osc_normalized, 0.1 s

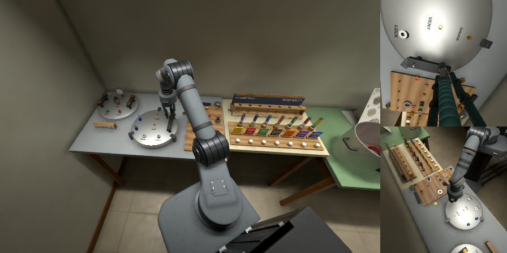R 660 -71 112, 0 0 -100, 89 46 0, 33. Base. Head -28 51. Camera 7 133 832, 55 -30 -78, -47 -88 0

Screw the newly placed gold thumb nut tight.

[0.001, 0.000, -0.003, 0.000, -0.001, 0.037, 0.77, 0.000, 0.000, 0.000, 0.000, 0.000]
